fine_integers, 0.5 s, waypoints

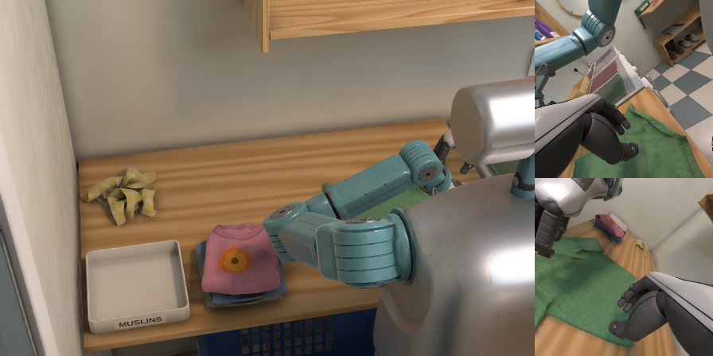R 521 -140 114, 0 1 -100, 26 97 1, 27, tips 15 26 125, 21 68 125, 4 68 125. L 347 -70 103, 0 0 -100, -18 98 0, 27, tips 15 -26 124, 21 -68 125, 4 -68 126. Base. Camera -743 571 1234, 75 -16 -64, -20 -98 1
52130,-14018,11435,-4045,-31128,-96,2706,1519,2583,12458,2090,6785,12544,391,6792,12537,34748,-7042,10334,-2834,31274,-17,2685,1506,-2595,12417,2101,-6791,12515,365,-6768,12567,0,0,0

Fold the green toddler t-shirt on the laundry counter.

52516,-14033,11195,-4059,-31130,-74,2732,1512,2624,12458,2093,6778,12545,391,6747,12550,35097,-7038,10224,-2705,31298,-13,2708,1464,-2595,12413,2061,-6827,12542,362,-6775,12564,5060,-366,0
